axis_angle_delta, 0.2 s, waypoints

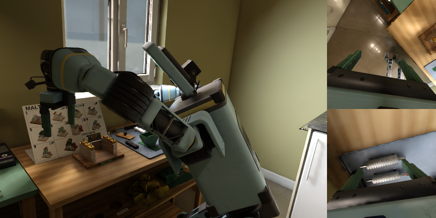R 462 -539 65, 0 0 -100, -86 51 0, 109. L 506 351 338, 0 0 -100, 0 -100 0, 110. Base. Camera 32 978 627, 20 -94 -28, -97 -23 7

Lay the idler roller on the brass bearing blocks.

right position: 0.0 0.1 -0.3; rotation: -0.16 -0.01 0.99 0.1
left position: 0.0 0.0 0.0
base: 0.0 0.0 0.0
